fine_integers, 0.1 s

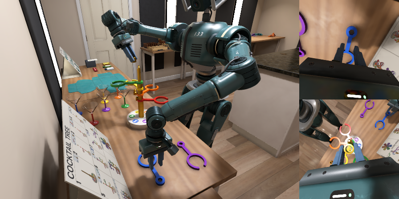R 452 -19 371, -36 35 -86, 70 71 0, 27. L 531 363 59, 0 0 -100, 100 -1 0, 28. Base. Camera 741 766 566, -38 -80 -46, -90 44 -2
45168,-1941,37141,-10030,-24393,-2670,2732,53132,36331,5895,22279,22098,-22,2781,0,0,0

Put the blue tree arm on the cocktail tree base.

44737,-1548,37141,-10029,-24392,-2670,41,53132,36330,5395,22313,22071,-13,2781,0,2,0
